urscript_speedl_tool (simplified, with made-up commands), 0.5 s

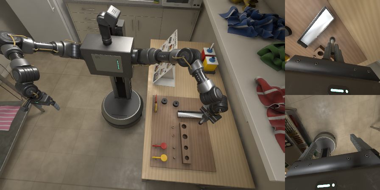R -579 795 417, 0 100 0, -99 0 10, 110. L 413 827 356, 0 100 0, 53 0 -85, 11. Base. Camera 949, 2 84 55, 100 -2 0

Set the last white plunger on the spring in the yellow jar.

right: speedl(in_tool([0.000, 0.000, 0.000, 0.00, 0.00, 0.00]), a=5)
right: rq_move(0)
left: speedl(in_tool([0.000, -0.002, -0.001, 0.00, 0.00, 0.00]), a=5)
left: rq_move(241)
set_base([-0.261, -0.014, 0.229])
